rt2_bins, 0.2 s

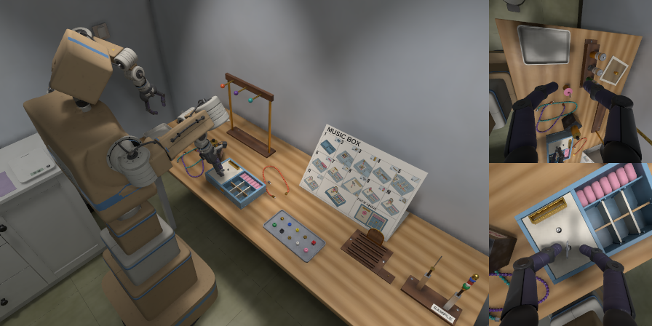R 409 -158 71, 29 -18 -94, -54 -84 -1, 28, tips 0 -22 146, 0 22 147. L 416 301 191, 32 1 -95, 94 9 32, 40, tips 0 29 146, 0 -28 146. Base. Camera -205 -981 1069, 49 54 -69, 71 -70 -4

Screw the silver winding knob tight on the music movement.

0 131 122 128 128 128 130 199 128 128 128 128 128 128 128 128 128 128 128 128 175 128 128 128 128 128 128 128 128 128
